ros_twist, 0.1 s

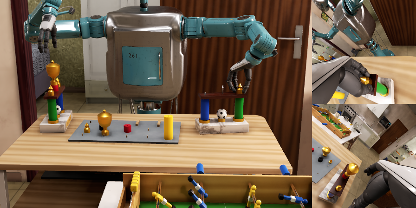R 462 -329 316, 0 0 -100, 100 0 0, 96, tips 15 -12 123, 21 106 124, 4 106 125. L 466 468 167, 0 1 -100, 48 88 0, 21, tips 15 -28 124, 26 -63 126, 5 -65 125. Base. Camera 2275 473 617, -94 -18 -27, -19 98 -1

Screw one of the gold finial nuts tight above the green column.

right_twist: {linear: {x: 0.000, y: 0.000, z: 0.000}, angular: {x: 0.00, y: 0.00, z: 0.00}}
right_gripper: {position: 0.096}
right_thumb: {thumb_x: 0.000, thumb_y: 0.000, thumb_z: 0.000}
right_index: {index_x: 0.000, index_y: 0.000, index_z: 0.000}
right_middle: {middle_x: 0.000, middle_y: 0.000, middle_z: 0.000}
left_twist: {linear: {x: 0.000, y: 0.000, z: 0.000}, angular: {x: 0.01, y: 0.02, z: 2.24}}
left_gripper: {position: 0.025}
left_thumb: {thumb_x: 0.000, thumb_y: 0.000, thumb_z: 0.000}
left_index: {index_x: 0.000, index_y: 0.000, index_z: 0.000}
left_middle: {middle_x: 0.000, middle_y: 0.000, middle_z: 0.000}
cmd_vel: {linear: {x: 0.000, y: 0.000}, angular: {z: 0.00}}
